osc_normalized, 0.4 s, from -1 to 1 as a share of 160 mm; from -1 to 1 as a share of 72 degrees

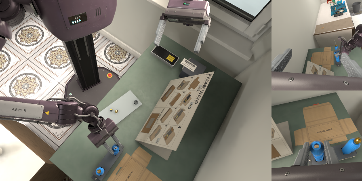R 556 -121 168, 71 16 -69, 21 -98 0, 31. L 442 142 566, 58 -69 -42, -81 -43 -41, 110. Base. Camera 635 -167 974, -29 30 -91, 53 84 10

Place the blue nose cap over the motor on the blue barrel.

[0.014, 0.003, -0.065, 0.000, 0.000, -0.002, 0.58, -0.005, -0.001, 0.002, 0.000, 0.000, 0.000, -1.00, 0.000, 0.000, 0.000]
